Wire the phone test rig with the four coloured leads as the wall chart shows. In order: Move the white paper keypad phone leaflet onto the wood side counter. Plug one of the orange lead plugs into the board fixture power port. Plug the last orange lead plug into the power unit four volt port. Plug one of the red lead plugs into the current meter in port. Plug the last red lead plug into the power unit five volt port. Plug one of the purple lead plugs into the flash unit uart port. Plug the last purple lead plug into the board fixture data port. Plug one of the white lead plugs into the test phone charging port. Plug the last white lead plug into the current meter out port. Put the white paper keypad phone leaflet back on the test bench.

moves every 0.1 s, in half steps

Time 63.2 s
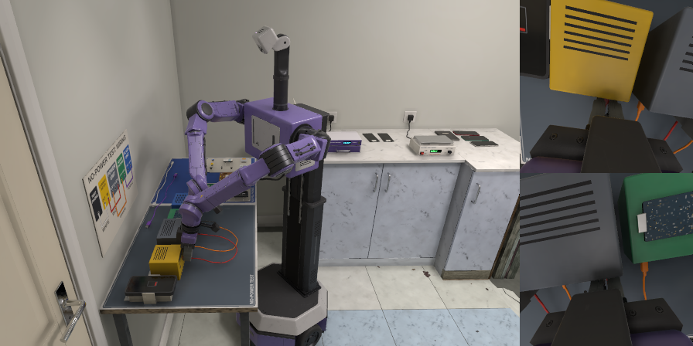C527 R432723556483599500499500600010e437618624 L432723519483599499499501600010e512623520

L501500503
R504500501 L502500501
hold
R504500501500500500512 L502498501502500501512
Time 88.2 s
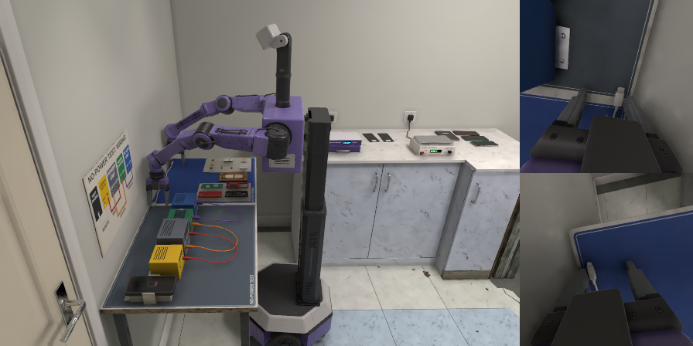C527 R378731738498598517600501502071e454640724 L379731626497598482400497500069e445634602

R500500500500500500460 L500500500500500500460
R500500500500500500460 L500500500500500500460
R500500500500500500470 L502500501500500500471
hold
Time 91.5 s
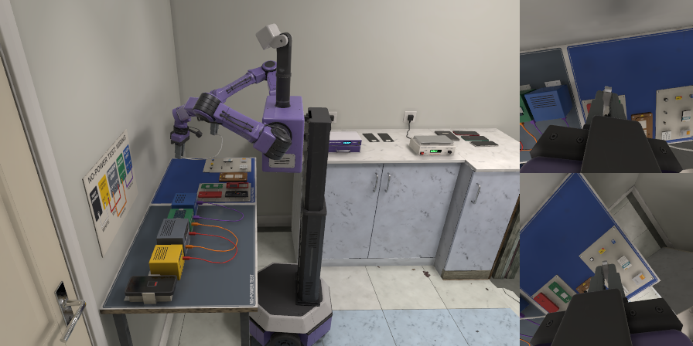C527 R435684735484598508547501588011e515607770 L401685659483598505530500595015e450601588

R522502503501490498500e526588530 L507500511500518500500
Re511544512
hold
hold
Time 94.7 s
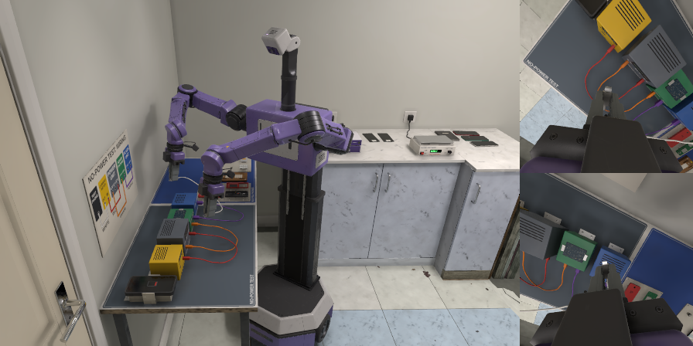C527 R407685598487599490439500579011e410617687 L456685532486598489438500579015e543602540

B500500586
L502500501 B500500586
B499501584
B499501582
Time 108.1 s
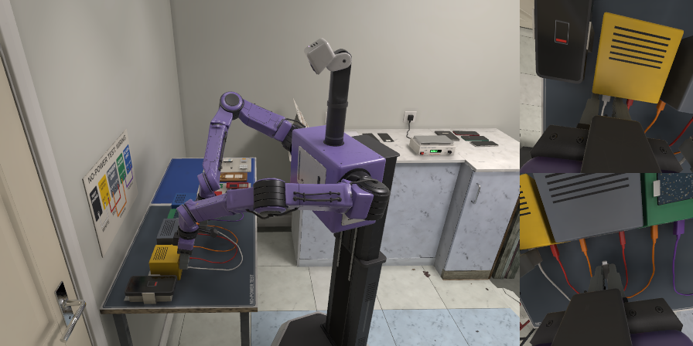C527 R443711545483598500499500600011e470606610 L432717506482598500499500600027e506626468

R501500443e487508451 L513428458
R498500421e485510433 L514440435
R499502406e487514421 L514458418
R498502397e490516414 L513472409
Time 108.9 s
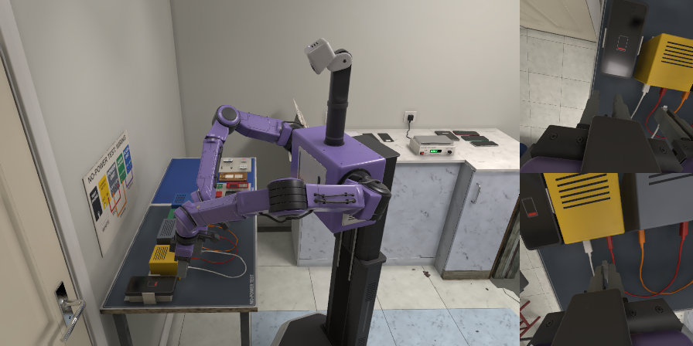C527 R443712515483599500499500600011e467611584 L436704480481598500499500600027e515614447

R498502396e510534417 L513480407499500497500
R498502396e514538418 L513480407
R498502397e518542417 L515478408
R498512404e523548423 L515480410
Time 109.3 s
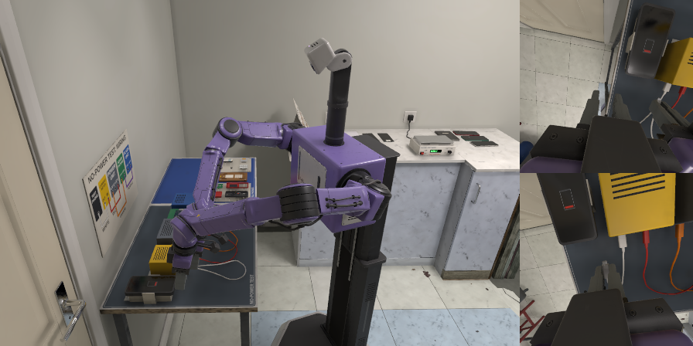C527 R442712494483599500499500600011e470618568 L439700461482598500499500600027e521613438

R496524414 L514480416
R493544442 L510482436
R487556470 L506486458
R475548493 L503492480
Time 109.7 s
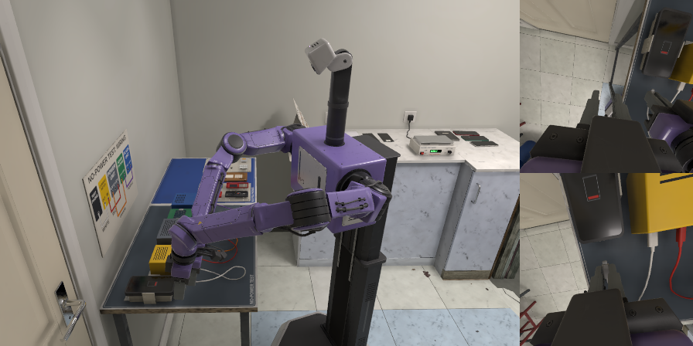C527 R442719484483599500498500600011e473628557 L441697451482598500499500600027e526612432

R465528503 L500496494
R465510503
R472502501
R483500500
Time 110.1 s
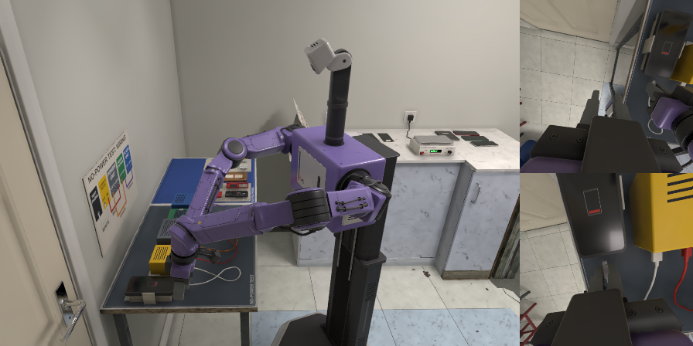C527 R435722485483599500498500600011e474633556 L441697450483598500499500600027e527612432

hold
hold
hold
hold
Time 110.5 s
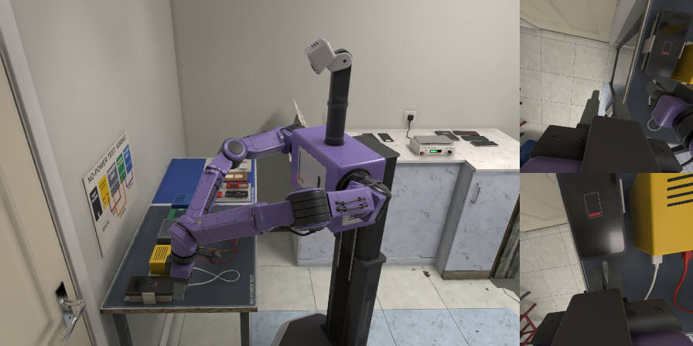C527 R435722485483598499498500600011e474633556 L441697450483598500499500600027e527612432

R494498500
R489498500
R485500499
R485500501
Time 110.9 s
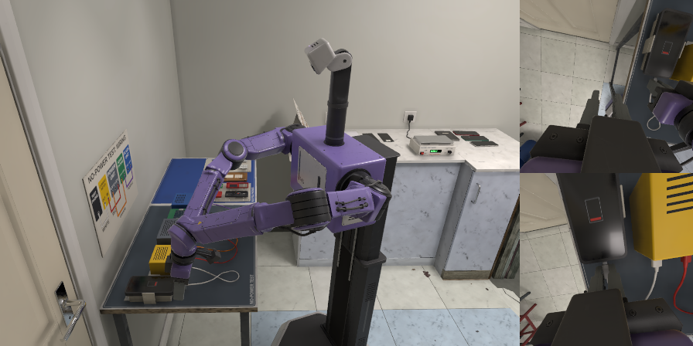C527 R433722485483598499498500600011e474634555 L441697450483598500499500600027e527612432

R483500500
R480500502
R474500502
R472500501
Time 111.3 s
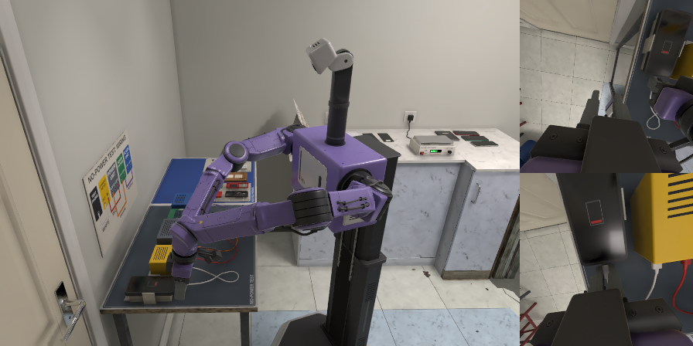C527 R432722485484599500498500600011e475636554 L441696450482598500499500600027e527612432

R472502501
hold
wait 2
R477502500
R483502500
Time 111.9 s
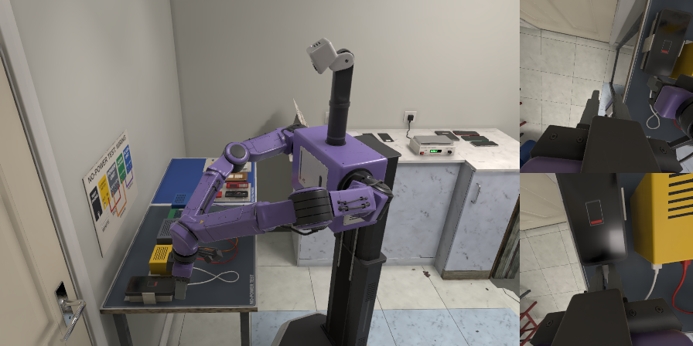C527 R432722485485599500498500600011e475637554 L442696450482598500499500600027e527612432

R487502502
R489500500500502506500
R491498501
hold
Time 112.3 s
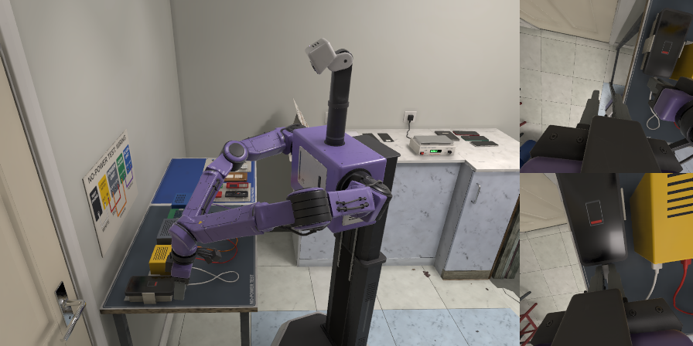C527 R432722485483599499499500600011e474635555 L441697450482598500499500600027e526612432

hold
R490498499
hold
R491500497
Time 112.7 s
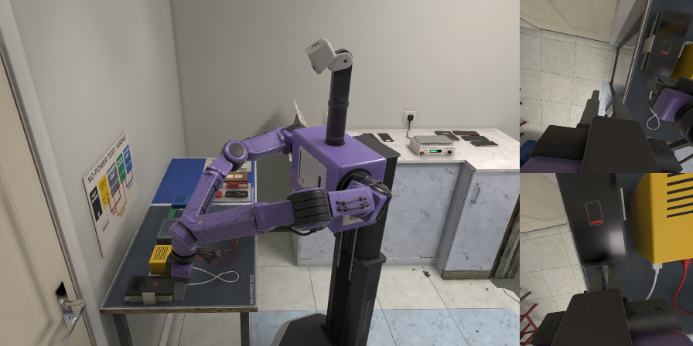C527 R432722485483599500499500600011e475635554 L441696450482598500499500600027e526612432

R491502497
hold
R490504499
R491504501e496506505
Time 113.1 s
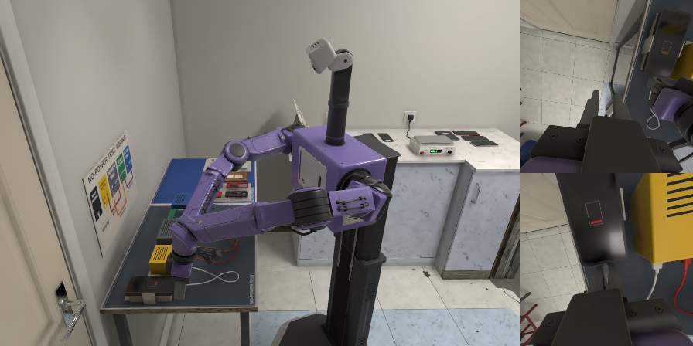C527 R432722485483599500499500600011e475635554 L441696450482598500499500600027e527612432

hold
R490504503
hold
R492502506
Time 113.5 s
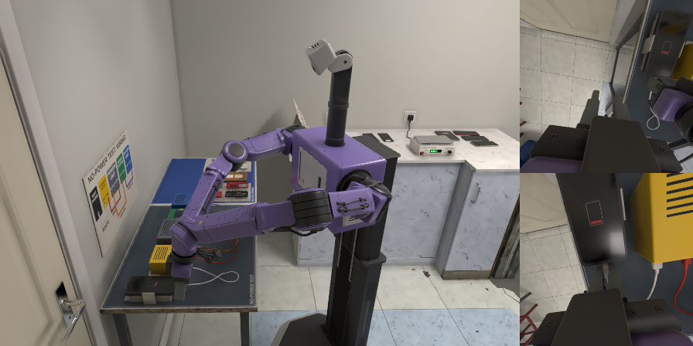C527 R432722485483598499499500600011e474636555 L441696450482598500499500600027e527613432

hold
R492500506
R490498505
R490498503
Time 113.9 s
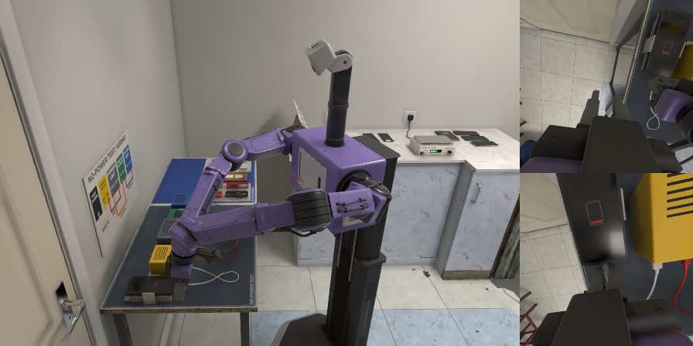C527 R432722485483599499499501600011e474635556 L441697450482598500499500600027e527613432

R491496501
hold
R491498501
R491500501
hold
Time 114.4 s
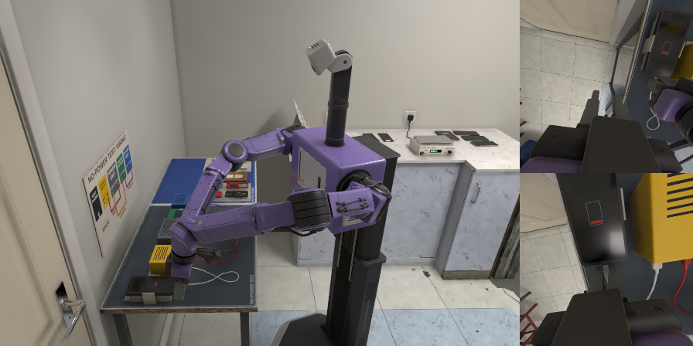C527 R432722485483599499499500600011e474636555 L441696450482598500499500600027e527613432

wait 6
R491498501
R491496501
hold
R490496499
R491498497
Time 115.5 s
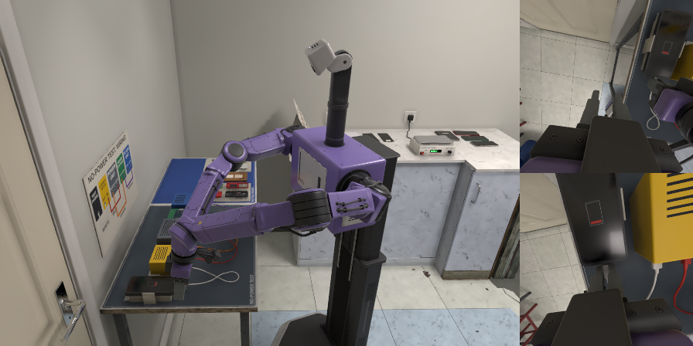C527 R432722485483599500499500600011e474636555 L441697450483598500499500600027e527613432

R491500497
R491502497
R491504497
R490504499
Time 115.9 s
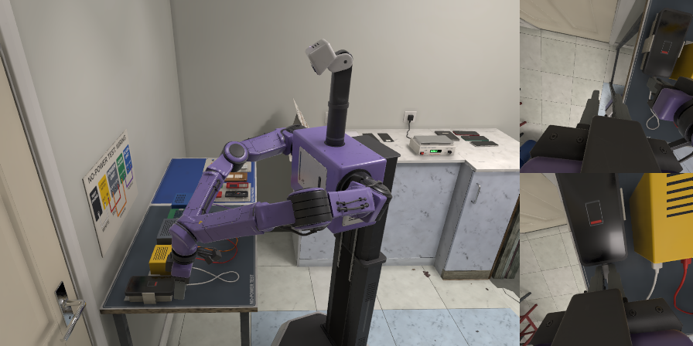C527 R432722485483599500499500600011e475636555 L441696450482598500499500600027e527613432

R491506501
R490506503
hold
R492504506
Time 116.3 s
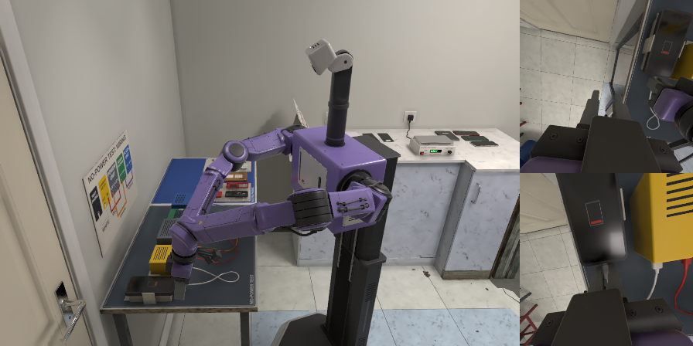C527 R432722485483598499499500600011e474636555 L441696450482598500499500600027e527613432

R491504507
R491502507
R491500507
R492498506
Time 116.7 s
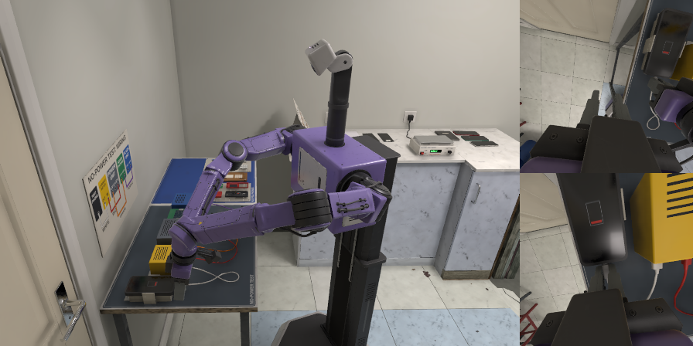C527 R432722485483599499498501600011e474635556 L441697450482598500499500600027e527613432

R492496506
R490496503
R491496501
R491498501
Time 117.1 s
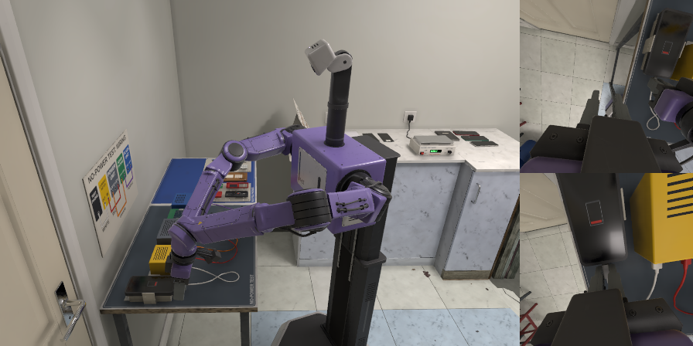C527 R432722485483599499499500600011e474635555 L441697450482598500499500600027e527613432

R491500501
hold
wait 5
R490496503
R491494501
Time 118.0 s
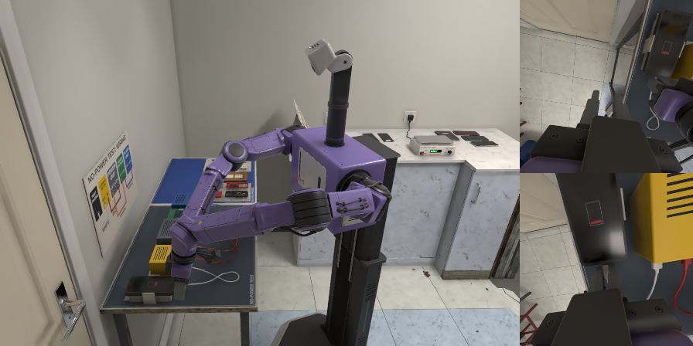C527 R432722485483599499499500600011e474636555 L441697450482598500499500600027e527613432

hold
R491494497
R491496495
R491500495
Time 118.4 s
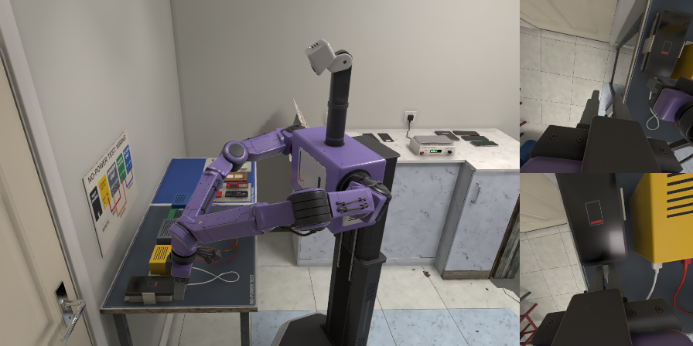C527 R432722485484599500499500600011e475636555 L441696450482598500499500600027e527613432

R491502495
R491504497
R490506499
R491508501
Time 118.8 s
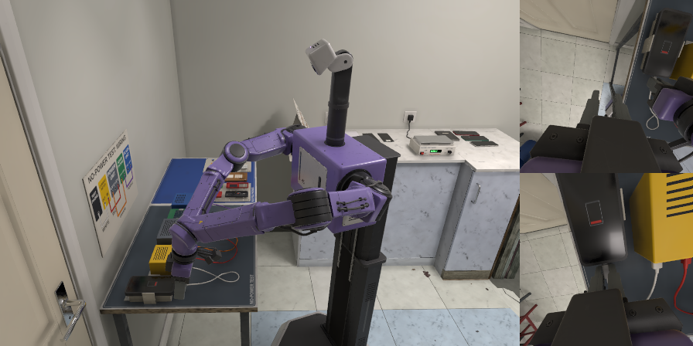C527 R432722485483598500499500600011e475636554 L441696450482598500499500600027e527613432

R490508503
R490508505
R491506507
R491504507
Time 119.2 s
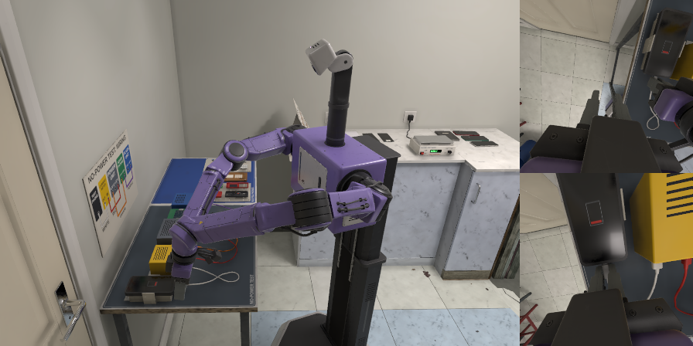C527 R432722485482598499499501600011e474635555 L441696450482598500499500600027e527613432

R491502507
R491500507
R491496507
R491494507 L497500503
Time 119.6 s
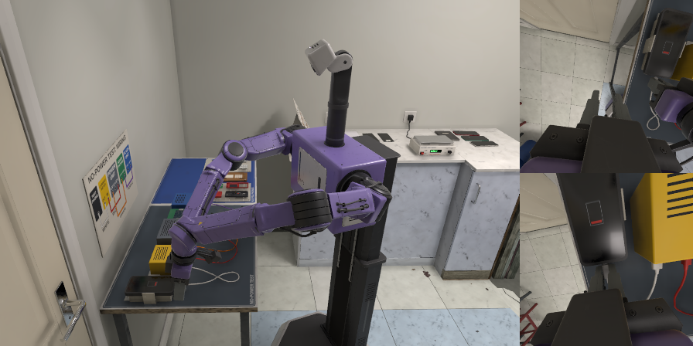C527 R432722485483599499498501600011e474635556 L441697450482598500499500600027e527613432

R490494505
R490494503
R491496501 L501498503
R491500501
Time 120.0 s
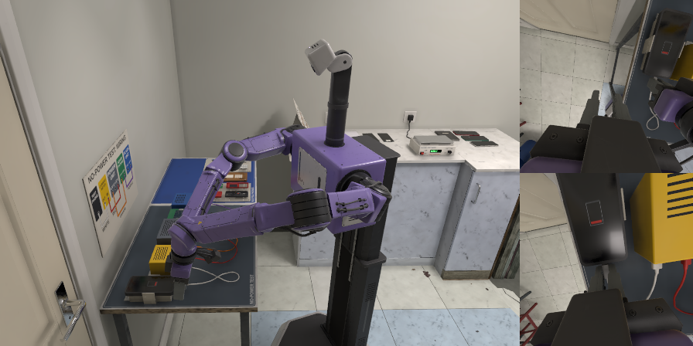C527 R432722485484599499499500600011e474635555 L441696450483598500499500600027e527613432

L500500500
hold
hold
R490500503506500502500
R489500500510500501500
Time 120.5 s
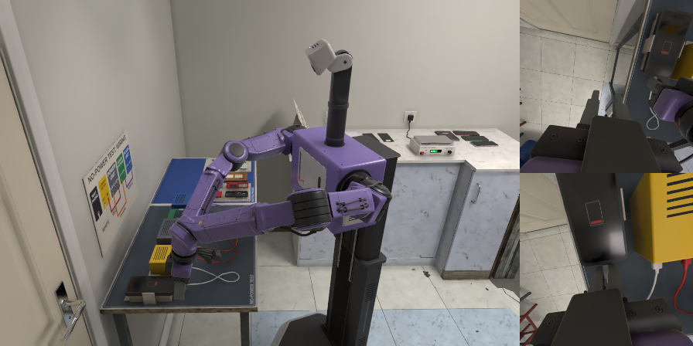C527 R432722485483599500499500600011e475635554 L441696450482598500499500600027e527613432

R489500500514500503500
R489500500514500503500
hold
hold
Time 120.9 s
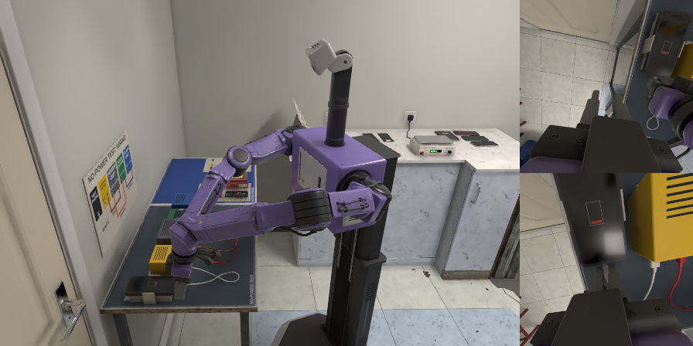C527 R432722485484598507499492600011e478639550 L441696450482598500499500600027e527613432

hold
hold
R494500500496500505500
R497500501494500504500
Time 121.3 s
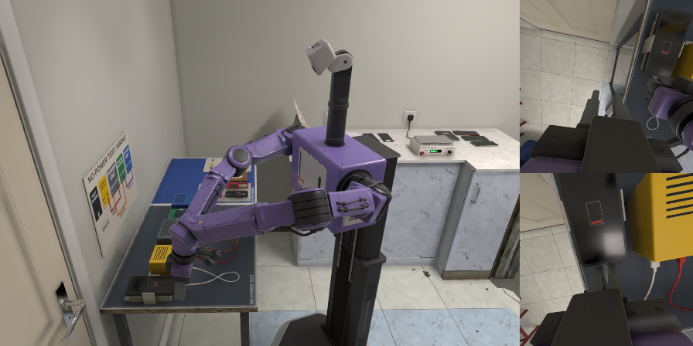C527 R432722485483598507499493600011e478639550 L441696450482598500499500600027e527613432

R502500501492500506500
R504500499492500504500
R506500500
hold
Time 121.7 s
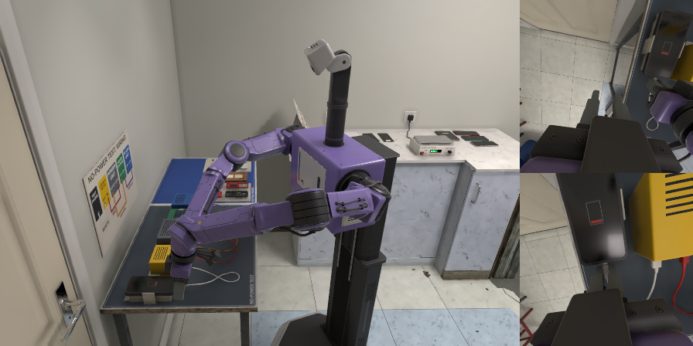C527 R433722485481598503499497600011e475635553 L441697450483598500499500600027e527613432

R504498501498500499500
hold
hold
hold
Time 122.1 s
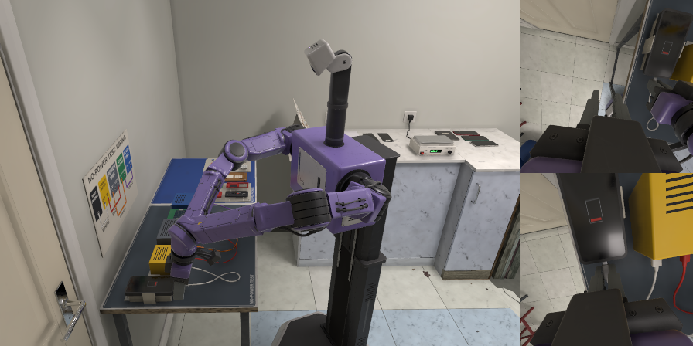C527 R433722485481598502499498600011e475634554 L441697450483598500499500600027e527613432

R494500500
R492500499
R487500500
R485500501
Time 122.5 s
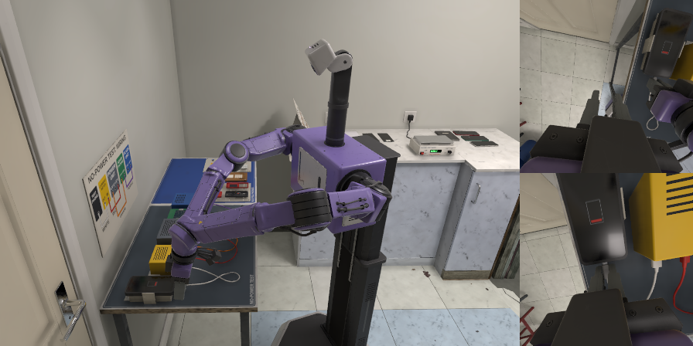C527 R433722485482598502499498600011e475635553 L441696450482598500499500600027e527613432

R481500500
R478500501
hold
hold
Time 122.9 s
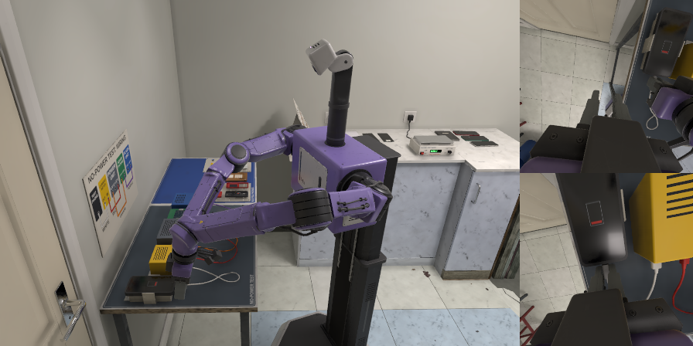C527 R432722485483598502499498600011e476636553 L441696450482598500499500600027e527613432

hold
R484500499497500509500e493494508
R485502499493500514500e487486519
R489502500e492482518
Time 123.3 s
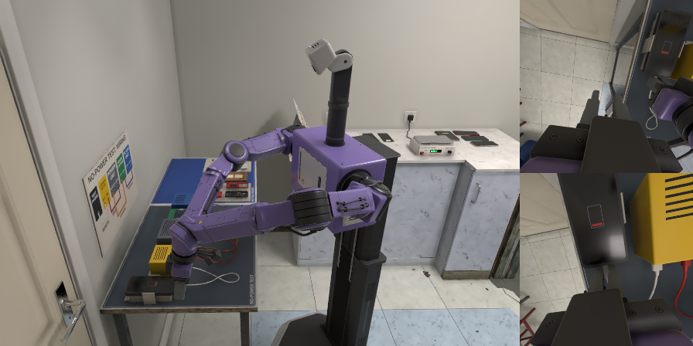C527 R431722485478598500499500600011e475635554 L441696450482598500499500600027e527612432

hold
R494500500499500504500
hold
hold
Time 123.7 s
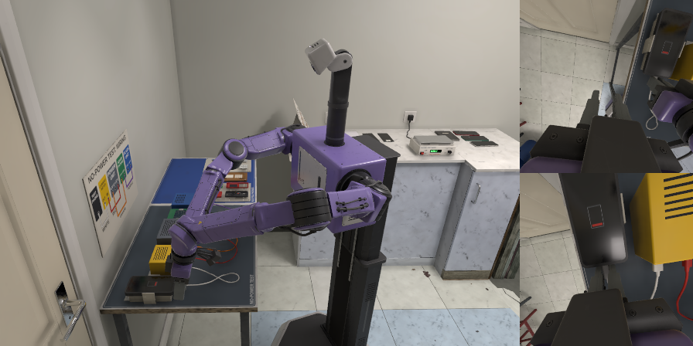C527 R431723485477597499499501600011e474634555 L441697450482598500499500600027e527612432

R487500500
R483500500
hold
hold
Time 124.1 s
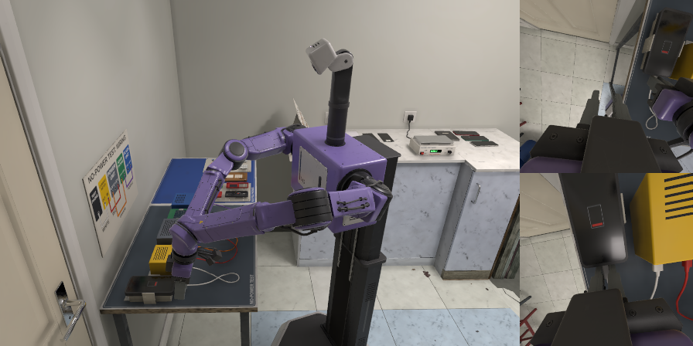C527 R431722485478597499498501600011e474635555 L441696450482598500499500600027e527612432

R483500500
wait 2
R492500499
R500500500
R502498501
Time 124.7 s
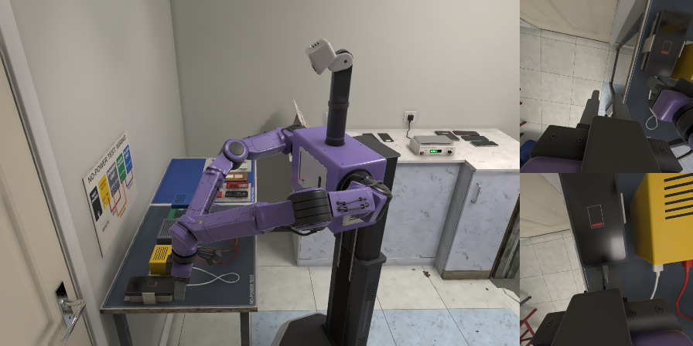C527 R431723485477597499498501600011e474634555 L441696450482598500499500600027e527612432

hold
hold
hold
R500498500500500500512
